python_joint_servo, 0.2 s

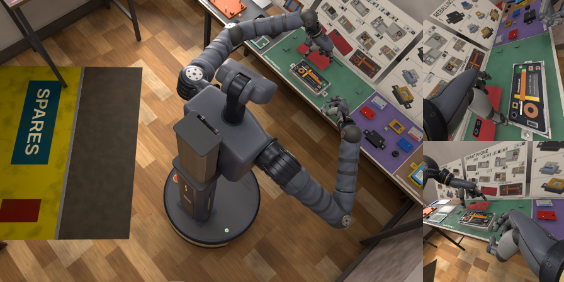R joints 20 52 -11 129 72 -61 60, 469 -147 883, -1 78 -62, 100 2 1, 4, tips 18 33 107, 18 61 108, 6 44 74, -10 40 66, -21 39 60. L joints 77 19 -60 71 79 -74 -10, 635 19 870, -5 -3 -100, -54 84 0, 72, tips 15 12 123, 15 -106 123, 6 -43 74, -10 -40 66, -21 -40 59. Torso joints 525. Base. Camera -410 -322 2164, 30 27 -92, 72 -69 4
right.servo_j([0.351, 0.910, -0.195, 2.254, 1.248, -1.056, 1.054])
right.gripper.move(0.004)
right.move_thumb(0.018, 0.033, 0.107)
right.move_index(0.018, 0.061, 0.108)
right.move_middle(0.006, 0.044, 0.074)
right.move_ring(-0.010, 0.040, 0.066)
right.move_little(-0.021, 0.039, 0.060)
left.servo_j([1.348, 0.333, -1.042, 1.246, 1.385, -1.299, -0.183])
left.gripper.move(0.072)
left.move_thumb(0.015, 0.012, 0.123)
left.move_index(0.015, -0.106, 0.123)
left.move_middle(0.006, -0.043, 0.074)
left.move_ring(-0.010, -0.040, 0.066)
left.move_little(-0.021, -0.040, 0.059)
torso.move(0.525)
base.move(0.000, 0.000, 0.000)

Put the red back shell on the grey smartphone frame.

right.move_thumb(0.017, 0.033, 0.107)
right.move_index(0.018, 0.062, 0.108)
right.move_little(-0.022, 0.039, 0.059)
left.servo_j([1.352, 0.341, -1.048, 1.262, 1.348, -1.289, -0.104])
left.gripper.move(0.064)
left.move_thumb(0.015, 0.004, 0.125)
left.move_index(0.015, -0.098, 0.125)
